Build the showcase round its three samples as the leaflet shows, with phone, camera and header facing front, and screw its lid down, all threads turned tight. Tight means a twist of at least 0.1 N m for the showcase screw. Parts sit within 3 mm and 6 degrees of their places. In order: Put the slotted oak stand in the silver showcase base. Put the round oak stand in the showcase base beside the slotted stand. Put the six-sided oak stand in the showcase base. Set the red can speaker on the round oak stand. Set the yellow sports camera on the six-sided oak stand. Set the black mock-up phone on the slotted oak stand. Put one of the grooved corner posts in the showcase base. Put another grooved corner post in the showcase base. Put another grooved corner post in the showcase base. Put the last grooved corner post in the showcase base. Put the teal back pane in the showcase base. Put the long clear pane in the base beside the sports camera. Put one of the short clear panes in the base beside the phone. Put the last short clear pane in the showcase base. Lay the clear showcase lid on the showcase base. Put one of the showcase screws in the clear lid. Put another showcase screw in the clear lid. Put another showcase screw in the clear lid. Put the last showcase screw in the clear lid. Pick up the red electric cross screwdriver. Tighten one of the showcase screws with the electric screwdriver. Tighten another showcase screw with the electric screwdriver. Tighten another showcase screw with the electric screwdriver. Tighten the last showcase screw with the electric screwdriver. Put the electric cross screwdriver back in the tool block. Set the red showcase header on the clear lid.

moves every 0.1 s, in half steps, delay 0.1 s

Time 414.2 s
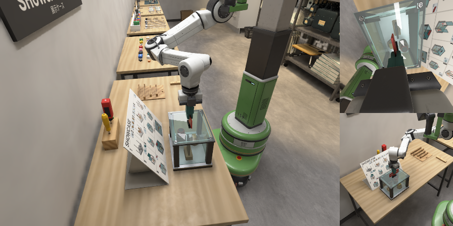C538 R515637420501600500400500490003e477585498

hold
R500498500
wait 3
R500504500
R500510500
R500516500
R500520500
R500520500
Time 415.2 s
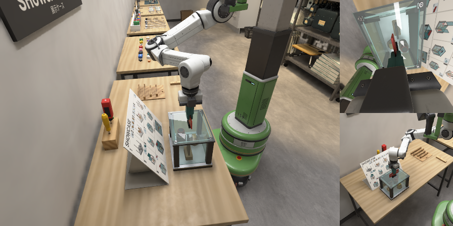C538 R515638420500600500400500490003e478585498

R500520500
hold
hold
hold
R500512500
R500506500
R500502500
R500498500
R500496500
hold
hold
R500500500
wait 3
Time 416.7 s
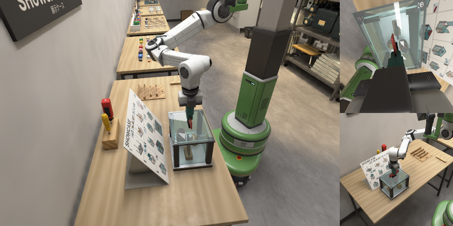C538 R515639420500600500400500490003e478586498

R500500500500500500513
hold
hold
hold
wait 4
R501478502500500500540
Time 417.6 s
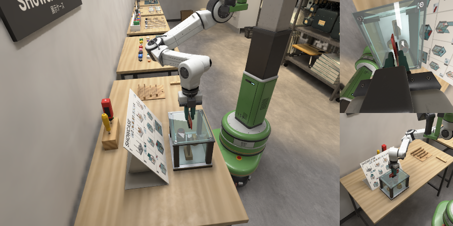C538 R515639420500600500400500490016e478586498

R501456502500502500540
R500436500498500501540e485458489
R500428500500500500540e475430486
R500424500500500500540e478428486
R500428500500500500540e482428489
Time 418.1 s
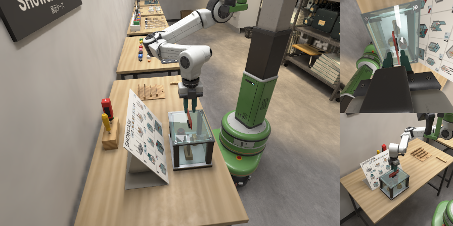C538 R515627420500600499400500490028e475577496

R500440500500500500540e484430492
R500458500500500500540e491448491
R501478502502500499539
hold
R500500500
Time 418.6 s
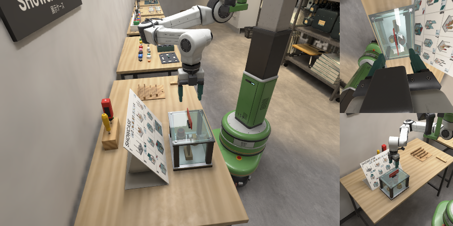C538 R515614420500600500400500490073e471563494

hold
hold
hold
hold
hold
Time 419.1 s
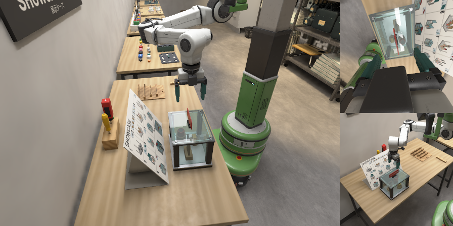C538 R515614420500600500400500490094e471563494

hold
hold
hold
hold
hold
